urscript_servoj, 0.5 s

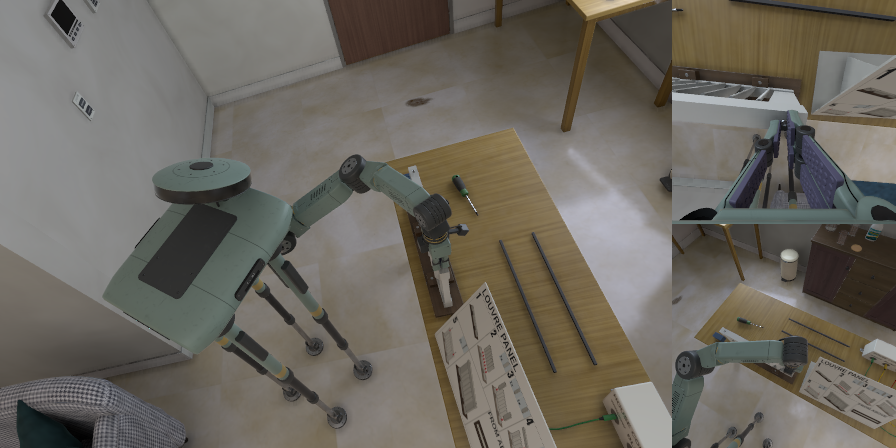R joints 42 114 77 72 70 108 -72, 304 -553 1067, 0 0 -100, -75 -67 0, 7. Torso joints 616. Base. Camera -238 -848 2170, 40 47 -79, 47 -84 -26
servoj([0.7334, 1.9914, 1.3510, 1.2586, 1.2188, 1.8888, -1.2541])
rq_move(239)
set_torso([0.616])
set_base([0.000, 0.000, 0.0000])

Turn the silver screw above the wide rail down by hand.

servoj([0.7415, 1.9267, 1.2674, 1.2552, 1.3012, 1.9530, -0.0941])
rq_move(254)
set_base([0.000, 0.000, -0.0001])
